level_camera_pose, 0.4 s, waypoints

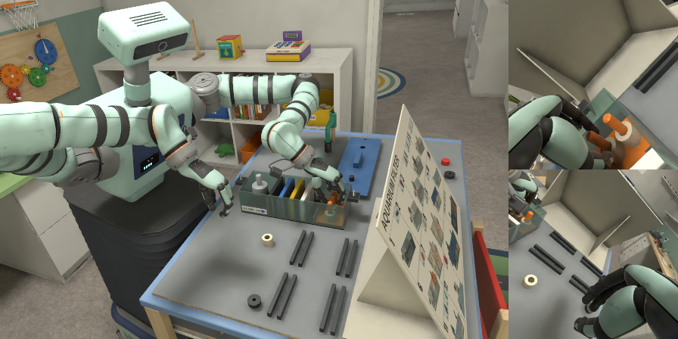R -125 444 586, 0 100 0, 84 0 -55, 17, tips 12 24 105, 20 54 105, 5 55 106. L 131 549 714, 17 98 -7, -91 18 38, 15, tips 12 -20 104, 12 -57 105, 6 -37 53. Base. Camera 1364, -6 52 85, 99 11 0
R469611396500600500584500445017t500500500i500500500m500500500 L533637428517598493409518538015t500500500i500500500m500500500 B500500500

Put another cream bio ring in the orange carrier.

Rt500501500m500499500 L539625432517598493409519538017t500501500i500498500m500500507
